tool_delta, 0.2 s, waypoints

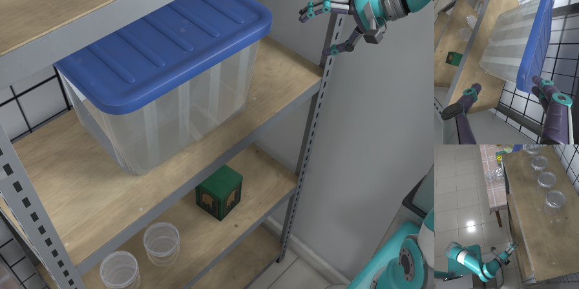R 190 531 718, -82 56 13, -56 -83 9, 79, tips 0 -47 122, 10 46 124, -10 47 124. Camera 785, 0 77 64, 100 -1 0

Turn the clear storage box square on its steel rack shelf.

done
